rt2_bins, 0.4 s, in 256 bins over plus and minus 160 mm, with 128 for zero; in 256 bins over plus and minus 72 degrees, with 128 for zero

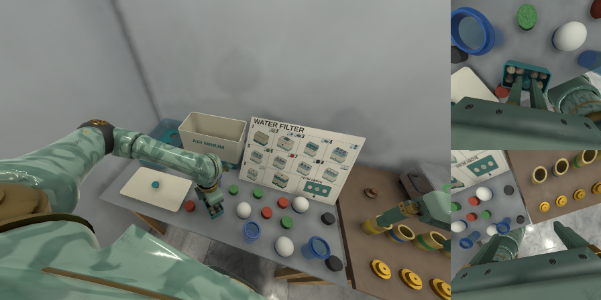R 385 -318 270, 0 0 -100, 0 -100 0, 110. L 333 177 93, 1 -1 -100, -58 -81 0, 17. Base. Head 24 48. Camera 135 32 641, 61 27 -74, 41 -91 0

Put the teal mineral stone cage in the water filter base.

0 128 128 128 128 128 128 0 140 134 211 128 127 140 255 128 128 128 128 128
